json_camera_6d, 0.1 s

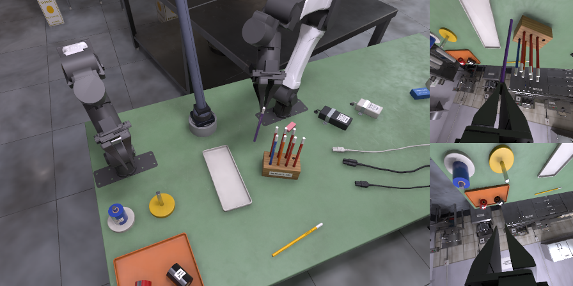R -209 52 717, 43 90 11, 86 -44 27, 15. L 130 -95 796, -3 99 12, 100 3 1, 6. Camera 1620, -1 -62 -78
{"right": {"position": [-0.209, 0.052, 0.717], "rotation": [-0.286, 0.022, 0.958, 0.858, -0.440, 0.267], "gripper": 0.015}, "left": {"position": [0.130, -0.095, 0.796], "rotation": [-0.011, -0.125, 0.992, 1.000, 0.025, 0.014], "gripper": 0.006}}

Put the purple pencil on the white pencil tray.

{"right": {"position": [-0.209, 0.052, 0.716], "rotation": [-0.285, 0.022, 0.958, 0.858, -0.439, 0.266], "gripper": 0.015}, "left": {"position": [0.087, -0.078, 0.796], "rotation": [-0.065, -0.214, 0.975, 0.998, -0.008, 0.065], "gripper": 0.000}}
